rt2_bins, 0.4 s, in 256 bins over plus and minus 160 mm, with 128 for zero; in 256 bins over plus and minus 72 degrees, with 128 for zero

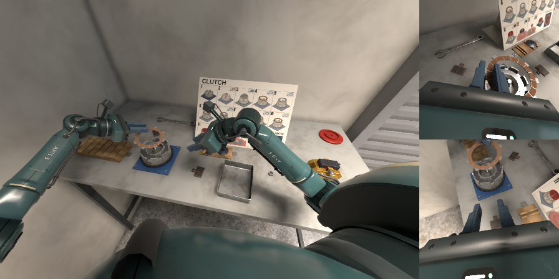R 464 -96 166, 50 58 -65, 76 -65 1, 33. L 646 69 141, 30 -83 -48, -95 -28 -12, 17. Base. Head -19 44. Camera 107 -27 534, 68 -24 -69, -33 -94 0

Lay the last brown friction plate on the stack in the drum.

0 128 128 128 128 128 128 179 126 125 109 119 136 125 255 128 128 128 128 128
